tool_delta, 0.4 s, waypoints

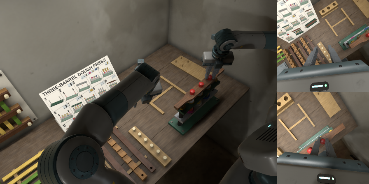R 321 753 760, 0 98 20, 100 1 -5, 22. L -31 683 549, -10 93 36, 96 0 28, 47. Base. Camera 997, -5 75 66, 100 6 0

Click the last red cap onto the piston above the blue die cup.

R500500500500500500538 L500500500 B500500500
